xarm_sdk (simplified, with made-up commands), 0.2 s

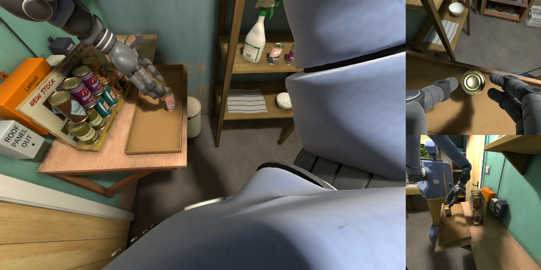R 599 -83 126, -12 -54 -83, -98 21 0, 54, tips 0 -39 177, 15 37 178, -15 37 178. Base. Camera 118 -32 500, 49 -23 -84, -42 -91 0
arm.set_servo_cartesian([598.9, -83.0, 126.4, 179.9, -33.8, -102.3])
arm.set_gripper_position(303)
arm.move_thumb(0.0, -39.4, 176.7)
arm.move_index(15.2, 37.4, 177.5)
arm.move_middle(-15.2, 37.3, 177.8)
base.move(0.0, 0.0, 0.0)

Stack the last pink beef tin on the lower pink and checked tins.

arm.set_servo_cartesian([597.8, -83.3, 109.4, 179.9, -33.8, -102.3])
arm.set_gripper_position(301)
arm.move_thumb(0.0, -39.3, 176.0)
arm.move_index(15.2, 37.1, 177.5)
arm.move_middle(-15.2, 37.4, 177.7)
